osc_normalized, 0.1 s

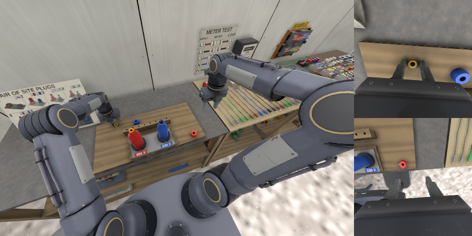R 370 -312 249, 0 0 -100, 0 -100 0, 63. L 614 203 33, 0 0 -100, -1 -100 0, 36. Base. Camera 44 -26 677, 58 -21 -78, -34 -94 0

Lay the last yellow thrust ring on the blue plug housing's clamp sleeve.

[0.000, 0.000, 0.000, 0.000, 0.000, 0.000, -0.14, 0.000, 0.000, 0.000, 0.000, 0.000, 0.000, 1.00, 0.000, 0.000, 0.000]
